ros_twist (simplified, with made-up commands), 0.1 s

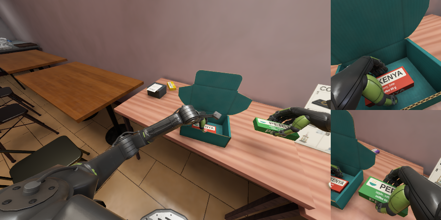R 535 -267 159, 7 45 -89, 100 1 8, 52, tips 15 9 124, 21 77 125, 4 76 126, -12 75 122, -27 74 109. L 559 -22 27, 9 -37 -93, -100 -1 -9, 68, tips 15 -1 125, 21 -86 126, 4 -83 126, -13 -84 122, -28 -84 110. Base. Camera 102 29 489, 72 28 -64, 36 -93 0

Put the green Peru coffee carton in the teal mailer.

right_twist: {linear: {x: 0.006, y: 0.137, z: -0.006}, angular: {x: -0.01, y: 0.05, z: -0.05}}
right_gripper: {position: 0.038}
right_thumb: {thumb_x: 0.000, thumb_y: 0.000, thumb_z: 0.000}
right_index: {index_x: 0.000, index_y: 0.000, index_z: 0.000}
right_middle: {middle_x: 0.000, middle_y: 0.000, middle_z: 0.000}
right_ring: {ring_x: 0.000, ring_y: 0.000, ring_z: 0.000}
right_little: {little_x: 0.000, little_y: 0.000, little_z: 0.000}
left_twist: {linear: {x: -0.003, y: -0.002, z: 0.077}, angular: {x: 0.00, y: 0.00, z: 0.00}}
left_gripper: {position: 0.073}
left_thumb: {thumb_x: 0.000, thumb_y: -0.025, thumb_z: 0.001}
left_index: {index_x: 0.000, index_y: 0.000, index_z: 0.000}
left_middle: {middle_x: 0.000, middle_y: 0.000, middle_z: 0.000}
left_ring: {ring_x: 0.000, ring_y: 0.000, ring_z: 0.000}
left_little: {little_x: 0.000, little_y: 0.000, little_z: 0.000}
cmd_vel: {linear: {x: 0.000, y: 0.000}, angular: {z: 0.00}}
